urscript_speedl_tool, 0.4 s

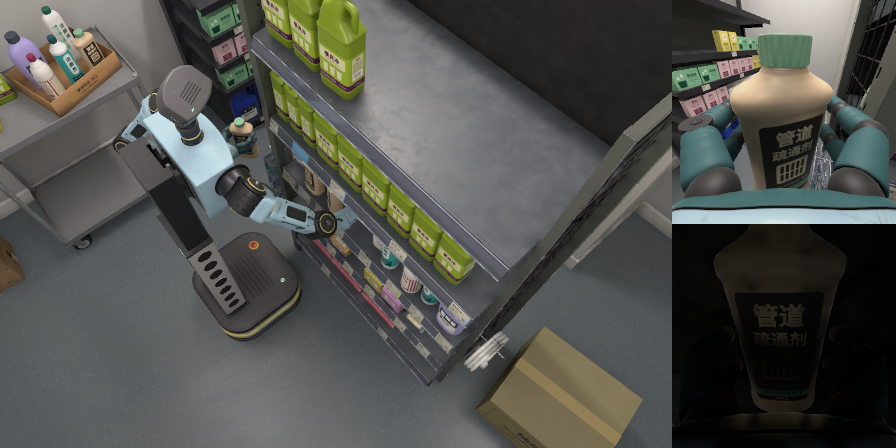R 278 1552 1091, 78 1 63, 63 0 -78, 81, tips 19 -51 131, 19 46 131, -19 46 131, -19 -50 131. L -410 1520 1235, 51 0 86, 86 1 -51, 79, tips 18 48 131, 19 -47 131, -19 -47 131, -19 47 131. Base. Camera 1655, -3 88 48, 100 3 0

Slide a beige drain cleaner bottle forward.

speedl(in_tool([0.002, 0.021, -0.177, 0.00, 0.00, 0.00]), a=5) # right
rq_move(105) # right
set_thumb([0.000, 0.000, 0.000]) # right
set_index([0.000, 0.000, 0.000]) # right
set_middle([0.000, 0.000, 0.000]) # right
set_ring([0.000, 0.000, 0.000]) # right
speedl(in_tool([0.000, 0.000, 0.000, 0.00, 0.00, 0.00]), a=5) # left
rq_move(109) # left
set_thumb([0.000, 0.000, 0.000]) # left
set_index([0.000, 0.000, 0.000]) # left
set_middle([0.000, 0.000, 0.000]) # left
set_ring([0.000, 0.000, 0.000]) # left
set_base([0.000, 0.000, 0.000])
